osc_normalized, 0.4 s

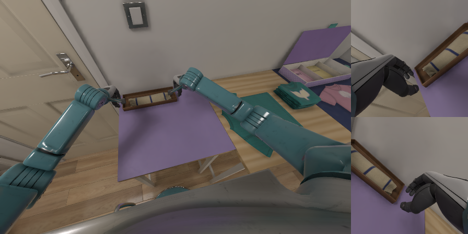R 621 -144 117, 17 0 -98, 98 2 17, 30, tips 15 24 124, 21 69 125, 4 70 125. L 616 178 117, 19 1 -98, -98 -2 -19, 30, tips 15 -24 124, 22 -69 126, 4 -70 126. Base. Camera 140 -17 569, 56 -13 -82, -23 -97 0

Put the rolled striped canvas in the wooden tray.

[-0.193, -0.115, 0.075, 0.000, 0.000, 0.000, 0.36, 0.000, 0.000, 0.000, 0.000, 0.000, 0.000, 0.000, 0.000, 0.000, -0.195, 0.113, 0.074, 0.000, 0.000, 0.000, 0.37, 0.000, 0.000, 0.000, 0.000, 0.000, 0.000, 0.000, 0.000, 0.000, 0.000, 0.000, 0.000]
